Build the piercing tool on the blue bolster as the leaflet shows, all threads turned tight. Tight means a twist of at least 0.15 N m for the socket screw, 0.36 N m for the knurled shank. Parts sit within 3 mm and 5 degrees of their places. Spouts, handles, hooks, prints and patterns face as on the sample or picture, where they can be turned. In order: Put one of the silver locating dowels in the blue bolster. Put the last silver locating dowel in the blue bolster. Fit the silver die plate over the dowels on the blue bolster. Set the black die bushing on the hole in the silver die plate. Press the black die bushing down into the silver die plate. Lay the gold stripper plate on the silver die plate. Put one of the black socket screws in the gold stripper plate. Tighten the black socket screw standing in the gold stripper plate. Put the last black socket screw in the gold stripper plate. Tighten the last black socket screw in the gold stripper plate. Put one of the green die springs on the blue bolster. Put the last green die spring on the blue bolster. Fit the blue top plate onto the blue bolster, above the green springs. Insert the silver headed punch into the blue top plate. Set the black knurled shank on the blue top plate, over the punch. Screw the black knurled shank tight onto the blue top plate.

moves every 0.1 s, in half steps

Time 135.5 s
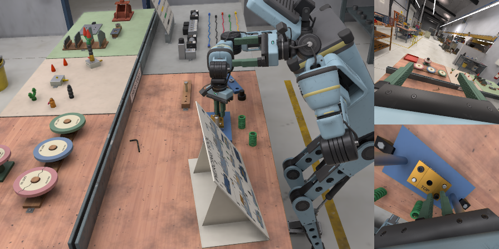C533 R518740635501600500419501559018e538686709 L524627542402507516515484598110e597687496

R500500500500390500500
R500500500498390500500
R500500500498390500500
R500500500500390500500
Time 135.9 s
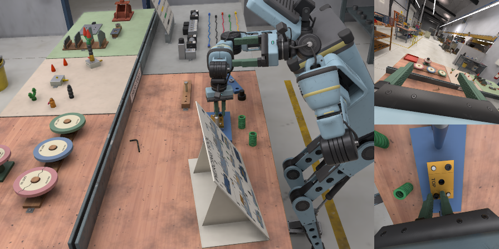C533 R518740635501600500402501481018e538686709 L524627542402507516515484598110e597687496

R500500500500390500500
R500500500498390500500
R500500500498390500500
R500500500500390502500
